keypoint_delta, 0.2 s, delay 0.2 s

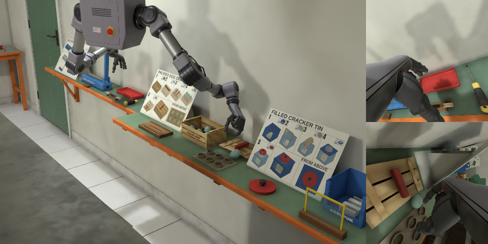R 250 837 1990, -46 83 -32, 77 19 -60, 27, tips 15 17 125, 23 76 126, 5 43 74, -11 40 66, -27 38 59. L -428 727 2802, 0 100 0, -52 0 -86, 96, tips 15 12 123, 26 -105 124, 5 -106 125, -16 -106 122, -40 -102 103. Base. Camera 956, 0 37 93, 100 0 0

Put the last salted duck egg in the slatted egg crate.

R524525453516512501504487475t500498500i500502500m500500500r500500499l500500500 L500500500 B500500500
